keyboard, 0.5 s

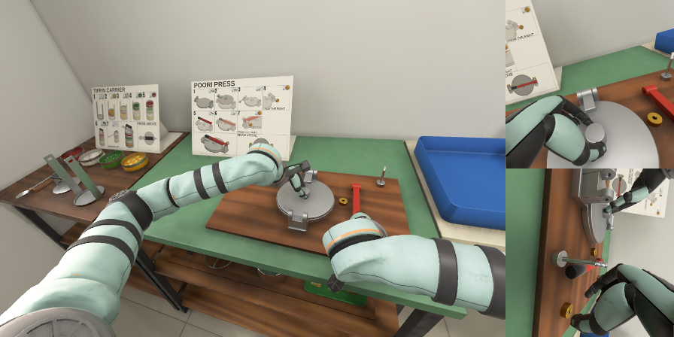R 209 424 270, 68 73 4, -6 0 100, 18, tips 13 18 105, 13 60 106, 5 37 62. L 83 427 435, 47 87 -16, -11 -12 -99, 12, tips 13 -24 104, 14 -60 104, 6 -37 54. Base. Head 34 25. Camera 479, -8 60 80, 99 14 0

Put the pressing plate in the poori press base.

L> z7 thumb -1 18 4 index -1 -13 2 middle 0 0 -1
